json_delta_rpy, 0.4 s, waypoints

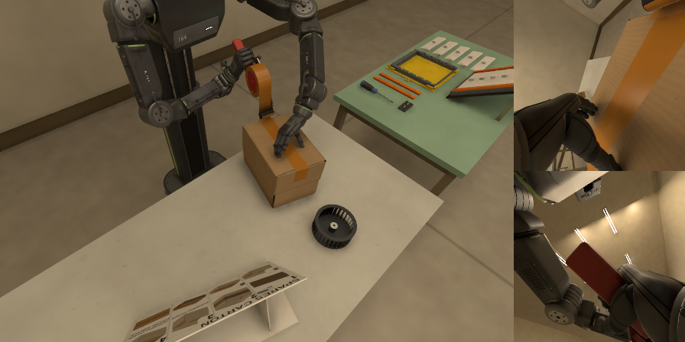R 284 138 367, 43 84 34, 24 -47 85, 0, tips -6 20 100, 16 25 66, 5 25 66, -7 22 65, -16 24 66. L 602 -18 201, 40 -15 -90, 33 94 -1, 81, tips 10 9 103, 14 -90 103, 3 -88 105, -10 -89 102, -23 -87 86. Base. Camera 963 -576 893, -42 46 -78, 71 70 4

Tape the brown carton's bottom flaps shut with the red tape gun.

{"right": {"position": {"x": -4.7, "y": 3.0, "z": -19.4}, "rotation": {"roll": -1.2, "pitch": -2.2, "yaw": 0.5}, "thumb": {"thumb_x": -1.0, "thumb_y": 3.0, "thumb_z": 0.0}, "index": {"index_x": 0.0, "index_y": -0.2, "index_z": -4.9}, "middle": {"middle_x": 0.2, "middle_y": 0.4, "middle_z": -5.2}, "ring": {"ring_x": 0.0, "ring_y": 0.0, "ring_z": -5.0}, "little": {"little_x": 2.9, "little_y": -1.4, "little_z": -6.4}}, "left": {"position": {"x": 1.8, "y": 0.1, "z": -9.7}, "rotation": {"roll": 0.8, "pitch": 0.1, "yaw": 0.0}, "thumb": {"thumb_x": 7.1, "thumb_y": 0.3, "thumb_z": 0.8}, "index": {"index_x": 5.1, "index_y": 5.3, "index_z": 2.2}, "middle": {"middle_x": 0.0, "middle_y": -0.2, "middle_z": 0.0}, "little": {"little_x": 0.1, "little_y": -0.1, "little_z": 0.0}}, "base": {"forward": 0.1, "left": -0.1, "turn_left": 0.0}}
